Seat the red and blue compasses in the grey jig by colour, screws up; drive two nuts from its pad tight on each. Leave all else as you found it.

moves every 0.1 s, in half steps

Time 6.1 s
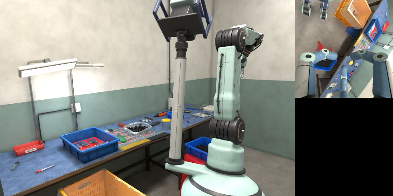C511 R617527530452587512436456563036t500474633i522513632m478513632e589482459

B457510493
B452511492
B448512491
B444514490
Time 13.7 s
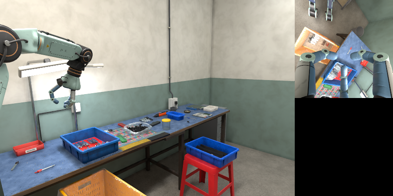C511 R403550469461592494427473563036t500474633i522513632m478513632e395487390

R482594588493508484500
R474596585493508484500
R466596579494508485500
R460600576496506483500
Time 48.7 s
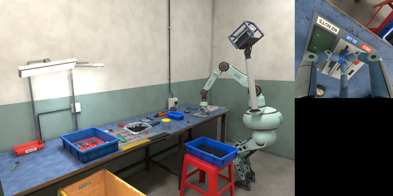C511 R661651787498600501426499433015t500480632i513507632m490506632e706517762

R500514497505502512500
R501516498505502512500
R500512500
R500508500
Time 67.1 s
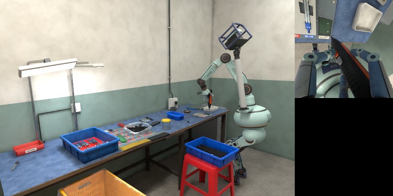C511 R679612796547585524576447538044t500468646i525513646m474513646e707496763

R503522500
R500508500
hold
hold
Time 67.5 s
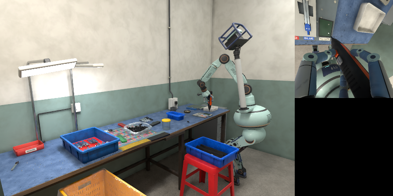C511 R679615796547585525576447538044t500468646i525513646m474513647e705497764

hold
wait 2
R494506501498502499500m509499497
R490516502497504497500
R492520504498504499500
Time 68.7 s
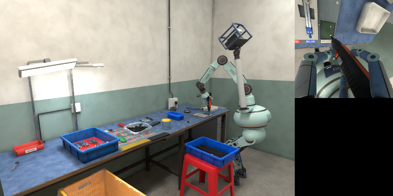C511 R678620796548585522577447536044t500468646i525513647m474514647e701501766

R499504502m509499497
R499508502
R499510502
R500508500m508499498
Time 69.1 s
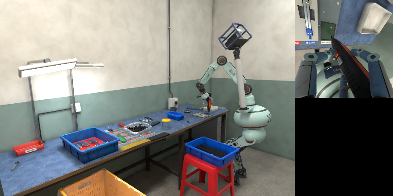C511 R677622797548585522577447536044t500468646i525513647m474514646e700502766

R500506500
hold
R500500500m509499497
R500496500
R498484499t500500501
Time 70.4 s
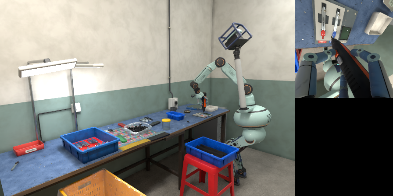C511 R656617780548585522577447536044t500468646i525513646m475514647e690507759

R463512472
R482508488500500500500
R495502496
hold
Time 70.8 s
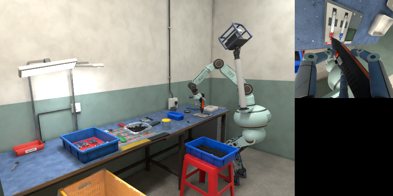C511 R651619776549584522577446536044t500468646i525514647m474514647e686510757

hold
hold
R500500500t500502499i489498496m511498496
Rt500507498i483495494m516495494
R499502502t500510497i480494492m520494492
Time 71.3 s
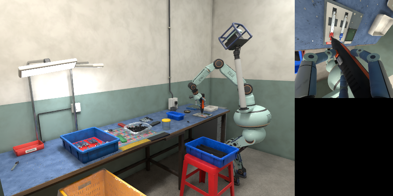C511 R651619777549585522577447536041t500470645i524513646m475513646e686510757

R499502502i480494492
Rm521494491
Rt500505498i480494491
Rm521495491
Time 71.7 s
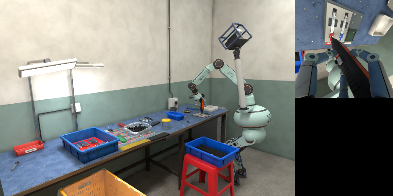C511 R651620777549585522577447536040t500472645i524513646m475513646e686510757

Ri479494491
Rt500505499i480495492m521495492
hold
hold
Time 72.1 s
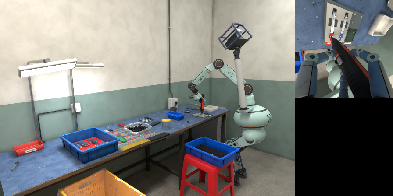C511 R651620777549585522577447536040t500472645i524513646m475513646e686510757

Rt500504499
hold
hold
hold
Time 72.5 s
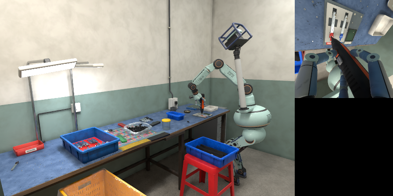C511 R651620777549585522577447536040t500472645i524513646m475513646e686510757

Rm521496492
hold
Ri479496492
Rt500503499
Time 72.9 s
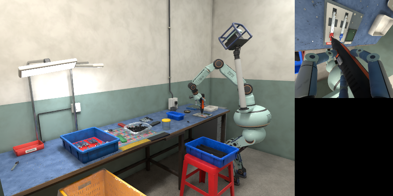C511 R651620777549585522577447536040t500472645i524513646m475513646e686510757

hold
hold
hold
hold
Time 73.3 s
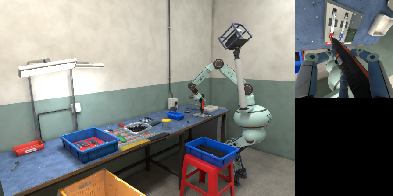C511 R651620777549585522577447536040t500472645i524513646m475513646e686510757

Rm521497491
hold
Rt500502500m521497492
Ri479497492
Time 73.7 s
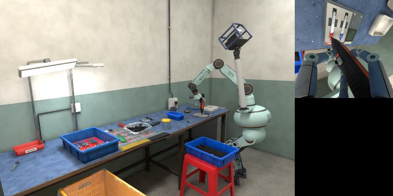C511 R651620777549585522577447536040t500472645i524513646m475514646e686510757

hold
hold
Rt500502499i479497491
hold
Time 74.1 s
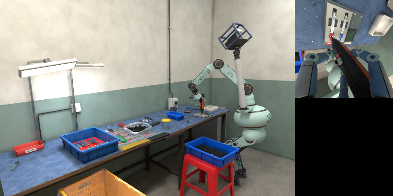C511 R651620777549585522577447536040t500472645i524513646m475514646e686510757

hold
hold
hold
hold
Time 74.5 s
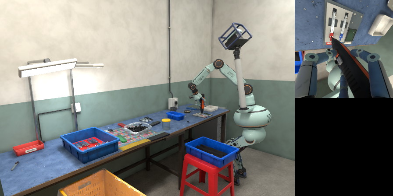C511 R651620777549585522577447536040t500472645i524513646m475514646e686510757

hold
hold
hold
hold
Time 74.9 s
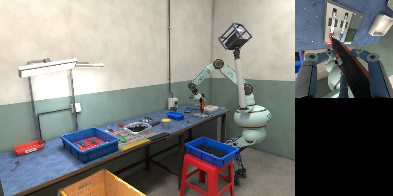C511 R651620777549585522577447536040t500472645i524513646m475514646e686510757

hold
hold
hold
hold
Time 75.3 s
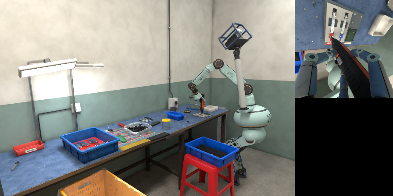C511 R651620777549585522577447536040t500472645i524513646m475514646e686510757

hold
hold
hold
hold
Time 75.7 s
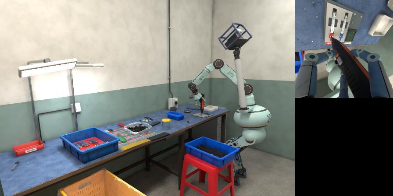C511 R651620777549585522577447536040t500472645i524513646m475514646e686510757

hold
hold
hold
hold
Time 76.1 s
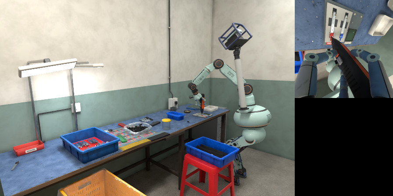C511 R651620777549585522577447536040t500472645i524513646m475514646e686510757

hold
hold
hold
hold
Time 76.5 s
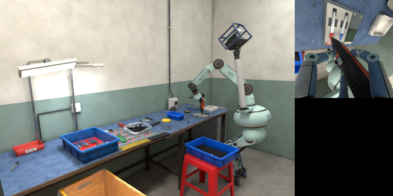C511 R651620777549585522577447536040t500472645i524513646m475514646e686510757

hold
Rt500501500
hold
hold
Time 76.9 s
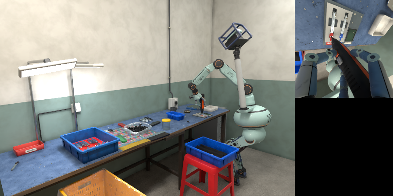C511 R651620777549585522577447536040t500471645i524513646m475514646e686510757

hold
hold
hold
hold
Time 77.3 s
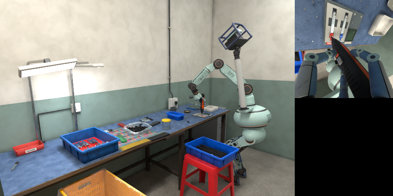C511 R651620777549585522577447536040t500471645i524513646m475514646e686510757

hold
hold
hold
hold
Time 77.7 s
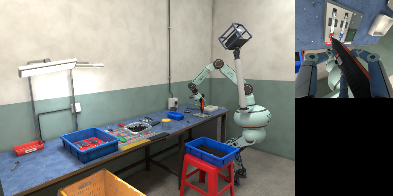C511 R651620777549585522577447536040t500471645i524513646m475514646e686510757

hold
hold
hold
hold
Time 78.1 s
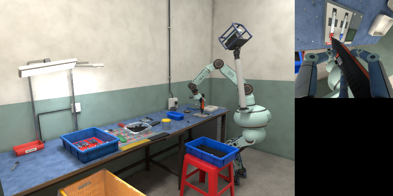C511 R651620777549585522577447536040t500471645i524513646m475514646e686510757

hold
hold
hold
hold
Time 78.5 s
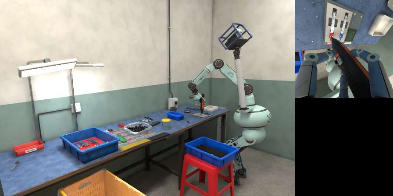C511 R651620777549585522577447536040t500471645i524513646m475514646e686510757

hold
hold
hold
hold
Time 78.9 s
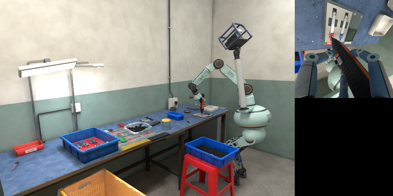C511 R651620777549585522577447536040t500471645i524513646m475514646e686510757

hold
R498500499
hold
R498500499
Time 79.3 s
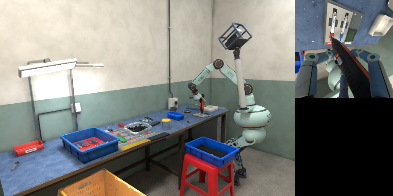C511 R651620777549585522577447536040t500471645i524513646m475514646e686510757

R500500500
hold
R500500500
hold
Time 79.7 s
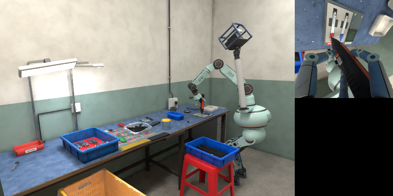C511 R651620777549585522577447536040t500471645i524513646m475514646e686510757

R500500500
hold
R500500500
hold
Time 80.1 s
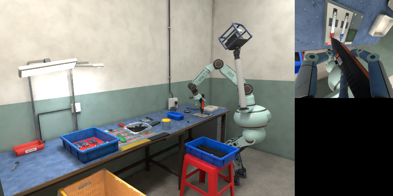C511 R651621777549585522577447536040t500471645i524513646m475514646e686511757

R500500500
R500502500
hold
Ri479496491
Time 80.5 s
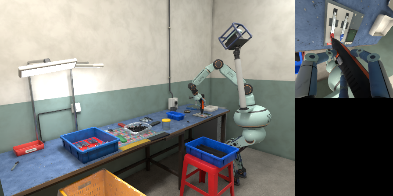C511 R651621777549585522577447536040t500472645i524514646m475514646e686511757

hold
Rm521496491
hold
hold
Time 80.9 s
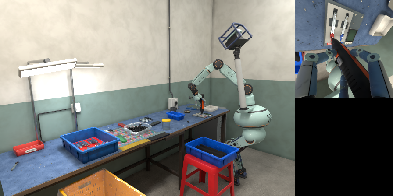C511 R651621777549585522577447536040t500471645i524513646m475515646e685511757

Rt500500501i482498493m518496493
R500496500t500499501i485499495m515497495
R506486505t500498501i487499496m513497496
R513478516t500499500i488500497m511498496
